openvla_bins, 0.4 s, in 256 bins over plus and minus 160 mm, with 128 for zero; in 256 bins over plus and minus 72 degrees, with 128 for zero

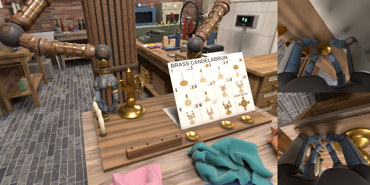R -157 81 933, 6 97 22, 77 9 -63, 30, tips 0 -25 179, 25 0 179, 0 24 179, -25 0 179. L 301 9 1036, 4 90 44, 44 38 -81, 64, tips 0 41 179, 42 0 179, 0 -42 179, -41 0 179. Base. Camera 515, -4 -90 -44

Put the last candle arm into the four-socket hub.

128 128 128 128 128 128 24 128 133 128 123 128 126 128 122 127 133 128 127 128 128 128 128 128 128 83 128 128 128 128 128 128 128 128 128 128 128 128 128 128 128
